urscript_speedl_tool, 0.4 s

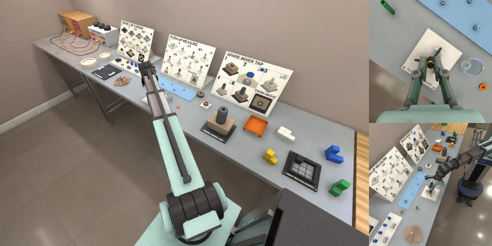R -210 646 878, -1 89 45, 100 1 2, 14. Camera 742, 0 75 66, 100 0 0

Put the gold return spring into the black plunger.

speedl(in_tool([-0.023, 0.000, 0.042, 0.00, 0.00, 0.00]), a=5)
rq_move(230)
